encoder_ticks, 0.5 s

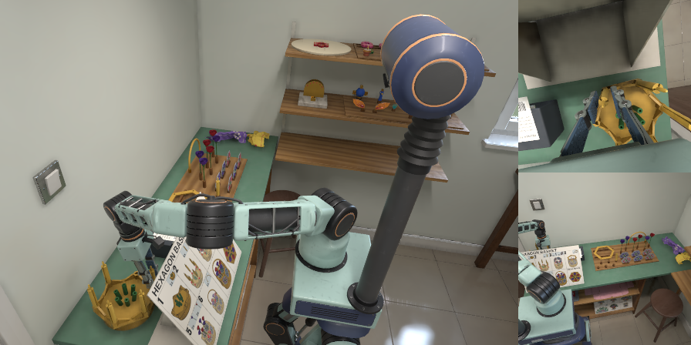R joints -46 69 -63 90 60 74 144, 528 72 104, -18 -1 -98, -8 100 0, 30. Torso joints 382. Base. Camera 141 705 970, 10 -83 -55, -99 -15 6
1522,2829,1328,3068,2731,2886,3690,30,382,0,0,2048

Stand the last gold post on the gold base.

1538,2741,1252,3056,2649,2974,3673,34,382,0,0,2048
